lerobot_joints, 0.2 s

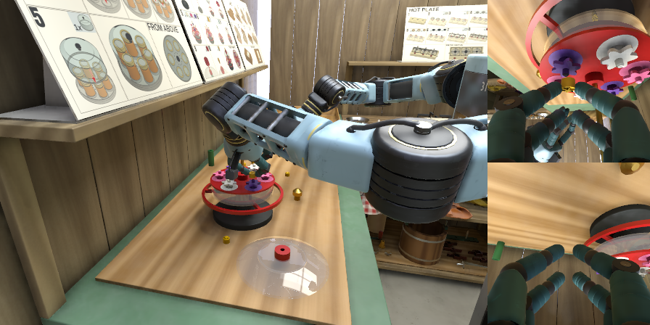R joints 63 58 -66 122 -129 67 134, 539 -154 146, 63 23 -74, -34 94 0, 8, tips 19 -12 131, 19 12 131, -19 12 131, -19 -12 131. L joints 80 30 -74 69 -65 75 26, 566 47 166, -7 -67 -74, 99 -12 2, 12, tips 19 14 131, 19 -15 131, -19 -12 130, -19 11 130. Torso joints 648. Base. Camera 426 691 427, 23 -90 -36, -97 -24 -1
{"right_j1.pos": 63.4, "right_j2.pos": 57.8, "right_j3.pos": -65.5, "right_j4.pos": 122.3, "right_j5.pos": -129.3, "right_j6.pos": 66.8, "right_j7.pos": 134.3, "right_grip.pos": 7, "right_thumb_x.pos": 18.6, "right_thumb_y.pos": -12.2, "right_thumb_z.pos": 131.0, "right_index_x.pos": 18.6, "right_index_y.pos": 12.3, "right_index_z.pos": 130.7, "right_middle_x.pos": -18.6, "right_middle_y.pos": 12.1, "right_middle_z.pos": 130.8, "right_ring_x.pos": -18.6, "right_ring_y.pos": -12.5, "right_ring_z.pos": 131.2, "left_j1.pos": 80.2, "left_j2.pos": 30.5, "left_j3.pos": -74.4, "left_j4.pos": 68.7, "left_j5.pos": -65.1, "left_j6.pos": 75.2, "left_j7.pos": 26.1, "left_grip.pos": 11, "left_thumb_x.pos": 18.6, "left_thumb_y.pos": 13.6, "left_thumb_z.pos": 131.1, "left_index_x.pos": 18.6, "left_index_y.pos": -14.9, "left_index_z.pos": 131.0, "left_middle_x.pos": -18.6, "left_middle_y.pos": -11.7, "left_middle_z.pos": 130.2, "left_ring_x.pos": -18.6, "left_ring_y.pos": 11.4, "left_ring_z.pos": 130.0, "t1.pos": 648.2, "forward.pos": 0.0, "left.pos": 0.0, "turn_left.pos": 0.0}

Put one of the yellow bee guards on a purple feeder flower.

{"right_j1.pos": 63.4, "right_j2.pos": 57.7, "right_j3.pos": -65.5, "right_j4.pos": 122.2, "right_j5.pos": -129.3, "right_j6.pos": 66.8, "right_j7.pos": 134.3, "right_grip.pos": 8, "right_thumb_x.pos": 18.5, "right_thumb_y.pos": -12.4, "right_thumb_z.pos": 131.1, "right_index_x.pos": 18.6, "right_index_y.pos": 12.6, "right_index_z.pos": 130.9, "right_middle_x.pos": -18.6, "right_middle_y.pos": 12.4, "right_middle_z.pos": 130.9, "right_ring_x.pos": -18.6, "right_ring_y.pos": -12.9, "right_ring_z.pos": 130.9, "left_j1.pos": 79.4, "left_j2.pos": 30.6, "left_j3.pos": -74.5, "left_j4.pos": 68.6, "left_j5.pos": -65.1, "left_j6.pos": 75.4, "left_j7.pos": 24.7, "left_grip.pos": 8, "left_thumb_x.pos": 18.6, "left_thumb_y.pos": 11.7, "left_thumb_z.pos": 130.7, "left_index_x.pos": 18.6, "left_index_y.pos": -13.8, "left_index_z.pos": 131.0, "left_middle_x.pos": -18.6, "left_middle_y.pos": -12.2, "left_middle_z.pos": 130.1, "left_ring_x.pos": -18.6, "left_ring_y.pos": 12.8, "left_ring_z.pos": 130.8, "t1.pos": 648.2, "forward.pos": 0.0, "left.pos": 0.0, "turn_left.pos": 0.0}
